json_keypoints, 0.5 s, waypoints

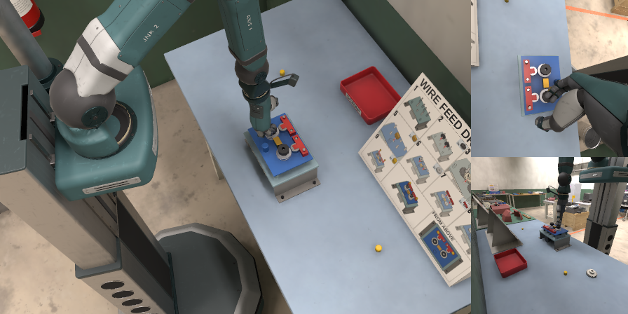R 418 150 1012, 35 51 -78, -42 -66 -62, 44, tips 15 17 124, 24 77 125, 6 76 125. Base. Camera 315 -617 2138, -1 51 -86, 98 -18 -12
{"arm": {"points": [375.9, 88.0, 1106.3, 431.4, 170.8, 1032.2, 404.6, 128.4, 992.4], "thumb": [15.2, 17.3, 124.0], "index": [23.6, 76.7, 124.8], "middle": [6.5, 76.1, 125.1]}, "base": [0.0, 0.0, 0.000]}

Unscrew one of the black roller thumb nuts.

{"arm": {"points": [373.3, 91.8, 1106.9, 436.6, 167.0, 1030.9, 403.8, 128.0, 992.1], "thumb": [15.3, 17.4, 124.0], "middle": [6.5, 76.3, 124.7]}}
